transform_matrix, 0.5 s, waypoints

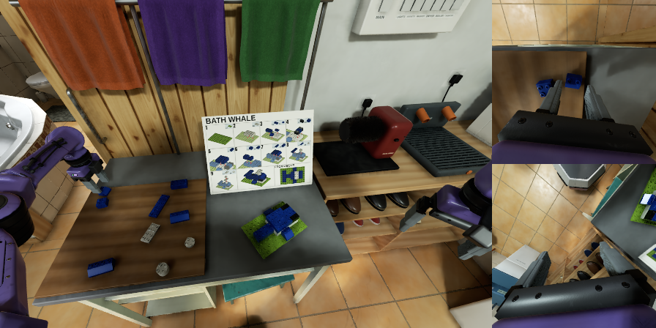R 351 -376 237, 0 0 -100, 50 86 0, 94. L 569 595 58, -1 0 -100, 100 3 -1, 44. Base. Camera 133 6 639, 71 5 -70, 7 -100 0
right matrix: -0.865 0.502 -0.003 0.351 0.502 0.865 -0.001 -0.376 0.002 -0.003 -1.000 0.237; gripper: 0.094
left matrix: -0.026 1.000 -0.006 0.569 1.000 0.026 0.001 0.595 0.001 -0.006 -1.000 0.058; gripper: 0.044
base: 0.000 0.000 0.000

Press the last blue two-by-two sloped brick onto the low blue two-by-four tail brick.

right matrix: -0.865 0.502 -0.002 0.350 0.502 0.865 -0.001 -0.376 0.001 -0.002 -1.000 0.237
left matrix: -0.033 0.999 -0.001 0.566 0.999 0.033 0.001 0.595 0.001 -0.001 -1.000 0.030
base: 0.001 0.000 0.001
